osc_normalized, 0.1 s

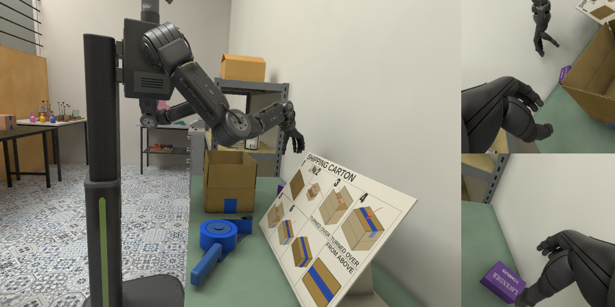R 611 -141 983, 2 2 -100, 96 30 2, 75, tips 12 -5 105, 18 83 106, 4 83 106, -10 83 102, -23 84 88. L 428 134 1008, 19 -15 -97, -78 58 -24, 30, tips 13 -18 104, 18 -61 105, 4 -60 105, -10 -61 102, -23 -63 92. Base. Camera -46 -993 1165, 40 90 -20, 92 -40 6

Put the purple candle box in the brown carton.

[0.017, -0.003, -0.146, 0.000, 0.000, 0.000, -0.87, 0.000, 0.000, 0.000, 0.000, 0.000, 0.000, 0.000, 0.000, 0.000, 0.000, 0.000, 0.000, 0.000, 0.000, 0.000, -0.003, 0.001, 0.001, 0.000, 0.000, 0.000, 0.26, 0.000, 0.000, 0.000, 0.000, 0.000, 0.000, 0.000, 0.000, 0.000, 0.000, 0.000, 0.000, 0.000, 0.000, 0.000, 0.000, 0.000, 0.000]
